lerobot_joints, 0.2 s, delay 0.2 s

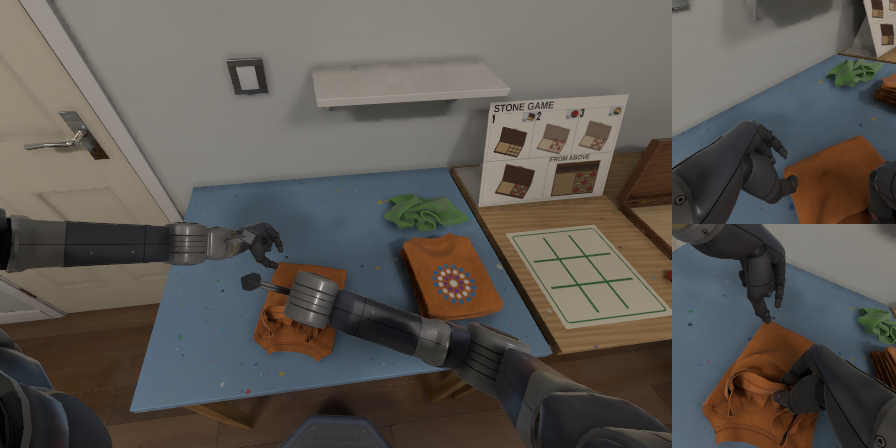R joints 3 35 -74 97 10 -91 87, 374 96 846, -17 23 -96, 97 -12 -20, 0, tips 15 37 126, 17 52 126, 6 44 69, -10 40 61, -21 40 55. L joints 52 94 -131 100 33 -11 99, 492 161 878, -5 -40 -91, -99 13 0, 18, tips 15 -24 124, 15 -70 125, 7 -43 74, -10 -40 66, -22 -39 59. Torso joints 602. Base. Camera 111 4 1459, 64 2 -77, 4 -100 0
{"right_j1.pos": 2.6, "right_j2.pos": 35.1, "right_j3.pos": -74.2, "right_j4.pos": 96.6, "right_j5.pos": 10.3, "right_j6.pos": -91.4, "right_j7.pos": 86.7, "right_grip.pos": 0, "right_thumb_x.pos": 14.5, "right_thumb_y.pos": 37.3, "right_thumb_z.pos": 125.6, "right_index_x.pos": 16.8, "right_index_y.pos": 51.9, "right_index_z.pos": 125.8, "right_middle_x.pos": 6.4, "right_middle_y.pos": 43.7, "right_middle_z.pos": 69.1, "right_ring_x.pos": -9.6, "right_ring_y.pos": 40.2, "right_ring_z.pos": 61.3, "right_little_x.pos": -20.6, "right_little_y.pos": 39.7, "right_little_z.pos": 55.2, "left_j1.pos": 51.7, "left_j2.pos": 94.4, "left_j3.pos": -130.9, "left_j4.pos": 100.3, "left_j5.pos": 33.4, "left_j6.pos": -10.9, "left_j7.pos": 98.6, "left_grip.pos": 19, "left_thumb_x.pos": 15.0, "left_thumb_y.pos": -23.8, "left_thumb_z.pos": 124.3, "left_index_x.pos": 14.9, "left_index_y.pos": -70.1, "left_index_z.pos": 125.1, "left_middle_x.pos": 6.7, "left_middle_y.pos": -43.2, "left_middle_z.pos": 73.7, "left_ring_x.pos": -9.9, "left_ring_y.pos": -39.9, "left_ring_z.pos": 65.7, "left_little_x.pos": -21.8, "left_little_y.pos": -39.5, "left_little_z.pos": 59.1, "t1.pos": 602.0, "forward.pos": 0.0, "left.pos": 0.0, "turn_left.pos": 0.0}

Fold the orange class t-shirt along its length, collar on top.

{"right_j1.pos": 2.3, "right_j2.pos": 32.9, "right_j3.pos": -81.7, "right_j4.pos": 100.5, "right_j5.pos": -0.9, "right_j6.pos": -93.1, "right_j7.pos": 92.1, "right_grip.pos": 0, "right_thumb_x.pos": 16.3, "right_thumb_y.pos": 50.0, "right_thumb_z.pos": 121.8, "right_index_x.pos": 18.4, "right_index_y.pos": 41.5, "right_index_z.pos": 122.1, "right_middle_x.pos": 6.3, "right_middle_y.pos": 43.8, "right_middle_z.pos": 64.2, "right_ring_x.pos": -9.6, "right_ring_y.pos": 40.7, "right_ring_z.pos": 58.1, "right_little_x.pos": -20.8, "right_little_y.pos": 40.3, "right_little_z.pos": 52.0, "left_j1.pos": 51.7, "left_j2.pos": 94.1, "left_j3.pos": -130.9, "left_j4.pos": 100.2, "left_j5.pos": 33.3, "left_j6.pos": -11.0, "left_j7.pos": 98.5, "left_grip.pos": 18, "left_thumb_x.pos": 14.9, "left_thumb_y.pos": -23.9, "left_thumb_z.pos": 124.3, "left_index_x.pos": 14.9, "left_index_y.pos": -69.5, "left_index_z.pos": 124.9, "left_middle_x.pos": 6.7, "left_middle_y.pos": -43.3, "left_middle_z.pos": 73.9, "left_ring_x.pos": -9.9, "left_ring_y.pos": -39.9, "left_ring_z.pos": 65.2, "left_little_x.pos": -21.3, "left_little_y.pos": -39.7, "left_little_z.pos": 58.3, "t1.pos": 603.2, "forward.pos": 0.0, "left.pos": 0.0, "turn_left.pos": 0.0}
